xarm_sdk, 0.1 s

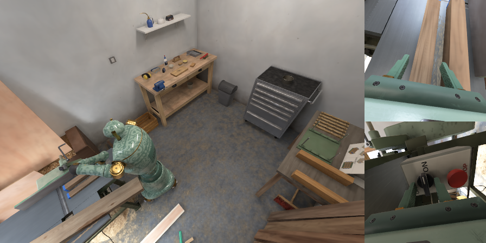R 427 -78 630, 72 69 0, 0 0 -100, 42. L 452 134 860, 53 50 -69, 69 -72 0, 73. Base. Camera -526 711 2236, 7 -65 -75, -100 -1 -8
right.set_servo_cartesian([426.5, -77.5, 630.4, -89.8, -0.1, -46.3])
right.set_gripper_position(323)
left.set_servo_cartesian([451.6, 134.1, 860.0, -179.9, -46.7, 43.6])
left.set_gripper_position(560)
base.move(0.0, 0.0, 0.0)

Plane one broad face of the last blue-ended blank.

right.set_servo_cartesian([426.6, -77.5, 630.5, -89.8, -0.1, -46.3])
left.set_servo_cartesian([450.8, 135.1, 855.9, -179.6, -46.7, 43.5])
